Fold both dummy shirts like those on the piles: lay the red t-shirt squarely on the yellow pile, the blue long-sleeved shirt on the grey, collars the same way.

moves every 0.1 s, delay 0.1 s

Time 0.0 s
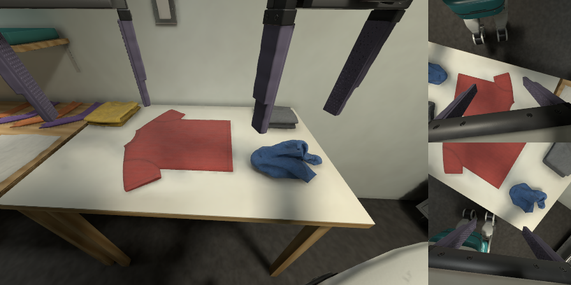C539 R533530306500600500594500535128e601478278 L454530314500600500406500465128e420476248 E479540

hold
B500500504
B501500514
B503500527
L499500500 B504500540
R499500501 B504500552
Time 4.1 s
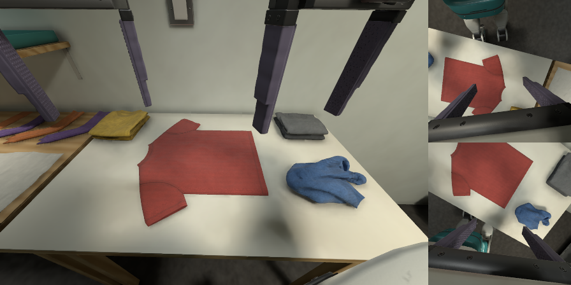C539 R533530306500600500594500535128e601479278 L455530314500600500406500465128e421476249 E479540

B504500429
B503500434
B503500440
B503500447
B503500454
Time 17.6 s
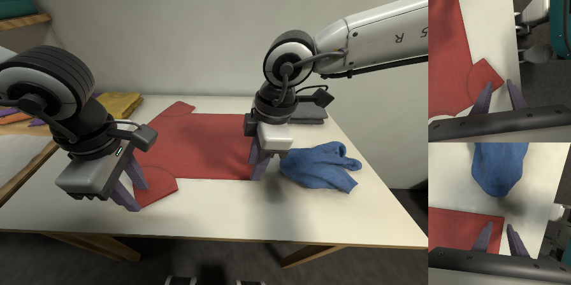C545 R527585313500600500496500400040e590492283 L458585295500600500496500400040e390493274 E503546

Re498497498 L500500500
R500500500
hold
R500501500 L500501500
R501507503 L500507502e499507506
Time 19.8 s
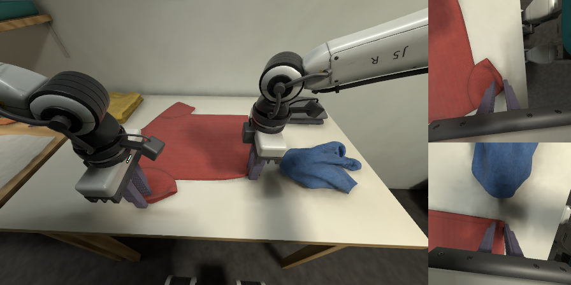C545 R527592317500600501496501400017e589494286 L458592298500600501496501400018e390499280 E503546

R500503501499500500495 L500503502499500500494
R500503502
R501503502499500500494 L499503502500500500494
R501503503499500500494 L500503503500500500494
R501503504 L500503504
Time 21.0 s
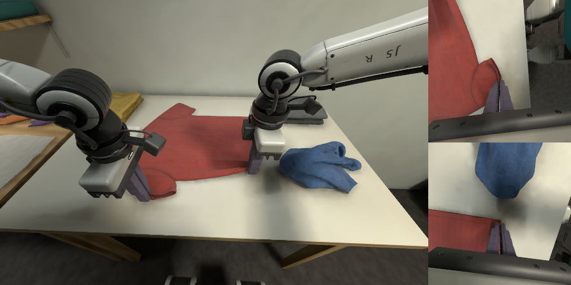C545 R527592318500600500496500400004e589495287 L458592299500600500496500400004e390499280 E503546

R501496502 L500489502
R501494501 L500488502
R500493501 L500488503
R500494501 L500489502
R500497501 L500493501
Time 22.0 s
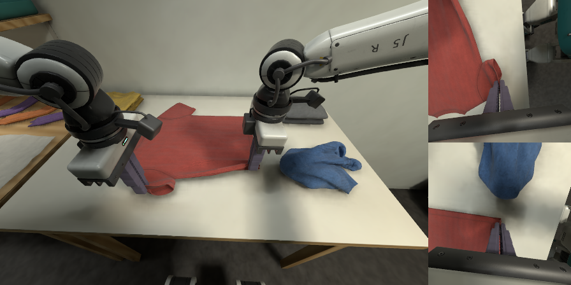C545 R527589319500600499496499400004e589494286 L458584300500600500496500400004e389497277 E503546

R501495500498500500500 L502479503e503490494
R500495500498500500500 L501482508
R500496500497500500500 L500483512499500500500
R500496500497500500500 L500482515
R501496501497500500500 L501483518499500501500
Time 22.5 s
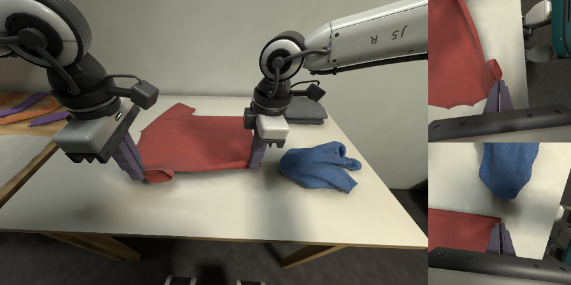C545 R528586319500600494496494400004e589495286 L459573305500600499496499400004e391493276 E503546

R501497501498500500500 L501484520498500501500
R500498501498500500500 L501485523498500500500
R500498501497500500500 L501486526498500500500
R500498502495500500500 L501489527498500500500e514497510
R501499502494500500500 L501492529498500500500
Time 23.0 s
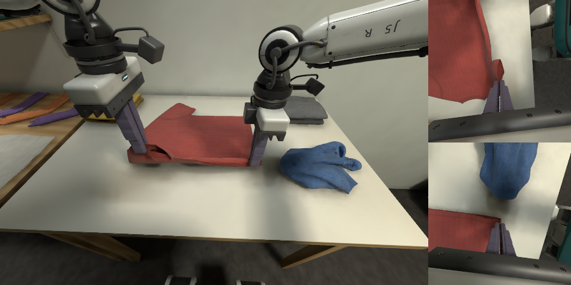C545 R528585320499599488496488401004e588496287 L460565318500600495496495400004e397492281 E503546

R501499504494500500500 L501495531497500500500
R500499506494500500500 L501499532497500501500
R501499507493500500500 L501503532497500501500
R501499507493500500500 L501505531496500500500
R500499508494500500500 L501509529496500500500
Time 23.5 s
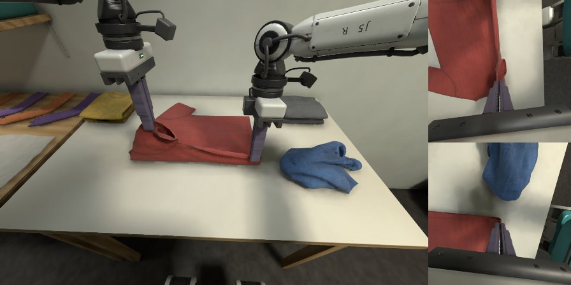C545 R528584323499597476496476403004e584501292 L460564335500599488496488401004e407495291 E503546

R500500508494500500500 L501512528496500500500
R501500508494500500500 L501514525496500501500
R501500507493500500500 L501516523495500501500e525514517
R500500506493500500500 L501518520495500500500e523515515
R500502506494500500500 L500519517495500500500
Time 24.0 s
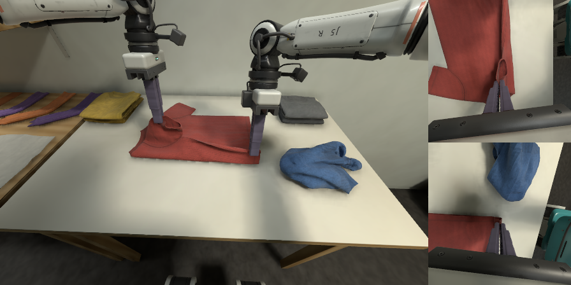C545 R528584327499593464496464407004e578507296 L461572348499597478496478403004e420504301 E503546

R500503506494500500500 L500520514496500500500
R501504506494500500500 L500520512496500501500
R501504506494500500500 L500519509496500501500
R501505506494500500500 L500518506495500500500
R500506506493500500500 L500516505496500500500
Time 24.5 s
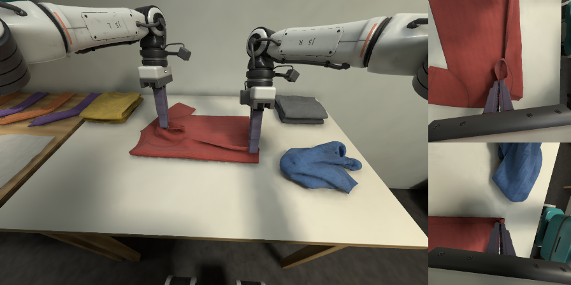C545 R529586330498588453496453412004e571514300 L461583354499595469496469405004e431515307 E503546

R500506505494500500500 L500514503497500501500
R500503503497500500500 L500508501
R500501501499500500500
hold
hold
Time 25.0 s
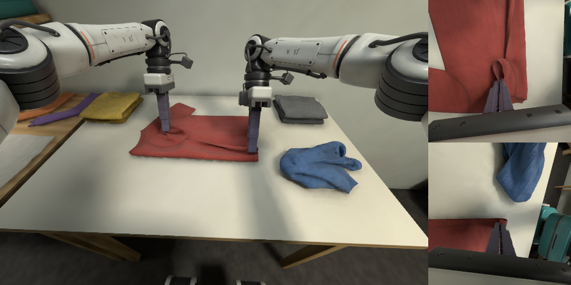C545 R529587332498585448497448415004e566519302 L461587355498594466496466406004e434519308 E503546

hold
R501499500500500500508 L500500500500500499508
R501499501501500500500 L500500501
R500498501502500500520 L500499501501500500520
R500498502502500500500 L501499502502500500500
R500498504502500500524 L500498503503500500512
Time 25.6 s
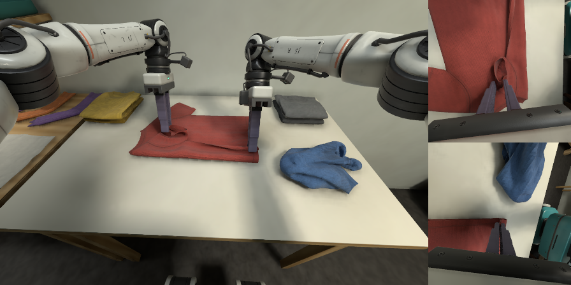C545 R529587332498586449496449414022e567518302 L461586355499594467496467406024e433518308 E503546

R500498505502500500500 L500499503
R500498505503500500500 L500498504502500500500
R500498506505500500500 L500498506504500500500
R500497508507500500503 L500498508505500500500
R500497510508500500500 L500497511505500500500
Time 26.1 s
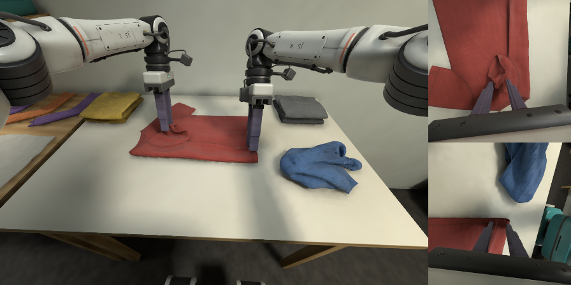C545 R529585335498589455496455411039e569515301 L461585358499596473496473404036e432516307 E503546

R501498512508500500500 L501497513505500500504
R500498513507500500500e499490497 L501497513506500500500
R500497513508500499500e500490497 L500496512506500499500
R500494512509500499500e504489496 L500493509505500499500
R501491511509500500500 L501490508505500500500
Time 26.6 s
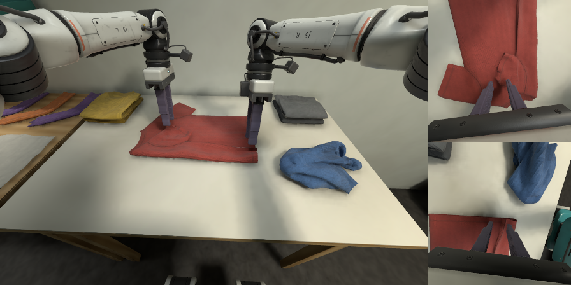C545 R529584342499595469496469405039e570510299 L461583364499598482496482402036e432514307 E503546

R501487511509500500500 L501487507506500500500
R500482511510500500500 L500484506506500500500
R500479512510500500500 L500480505506500500500
R500479511509500500500 L500480504505500500500
R501486506 L500487502503500500500
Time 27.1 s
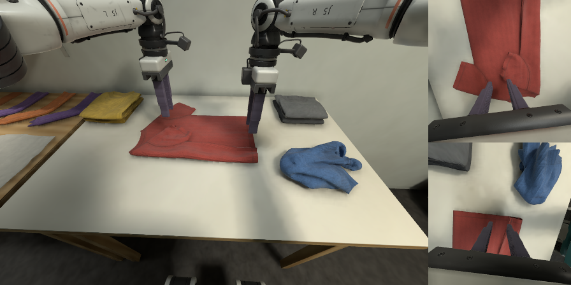C545 R529575348499599487496487401039e573502295 L462575368499600493496493400040e429508305 E503546

R500495502502500500500
hold
hold
B501500499
B510500491
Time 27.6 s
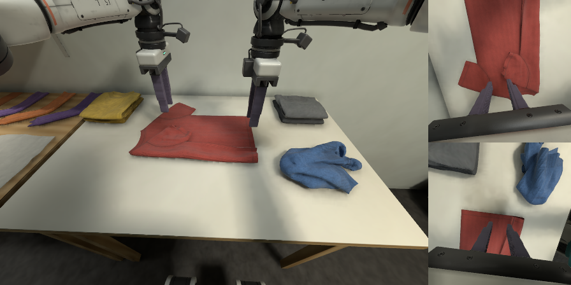C545 R529573349499600490496490401039e574501295 L462573368499600495496495400040e428507304 E503546

B524500477
L501502502 B535499467
R502502502 L501502502500500500500 B536499466
L501500500 B525499477
hold
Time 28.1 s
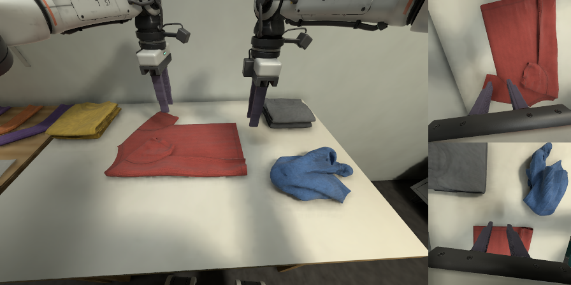C546 R530573349499599490496490401039e574501294 L462573368499600495496495400040e428507303 E503546

R498498498 L498498498
hold
hold
hold
hold
